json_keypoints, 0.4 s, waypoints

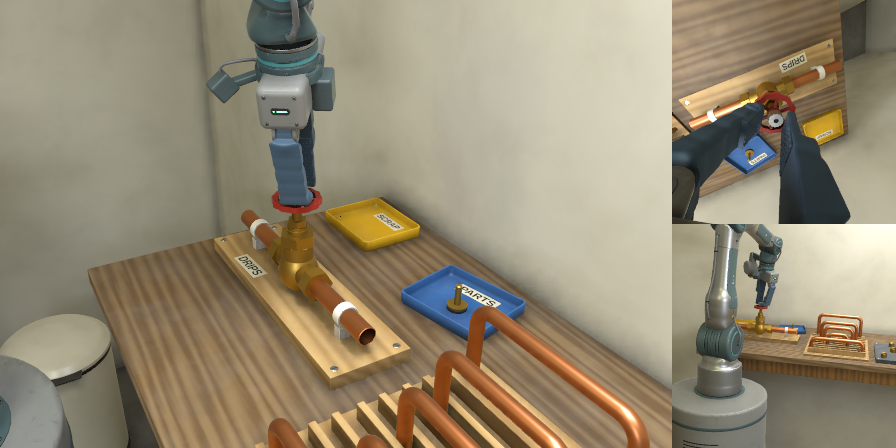R 472 -39 159, 16 17 -97, 58 78 23, 26. Camera 164 -662 458, 44 77 -46, 87 -49 0
{"arm": {"points": [453.0, -58.8, 276.2, 458.2, -56.8, 154.1, 485.0, -20.5, 164.7]}}

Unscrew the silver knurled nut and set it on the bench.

{"arm": {"points": [447.5, -44.5, 276.7, 452.6, -47.0, 154.6, 497.7, -46.9, 165.3]}}
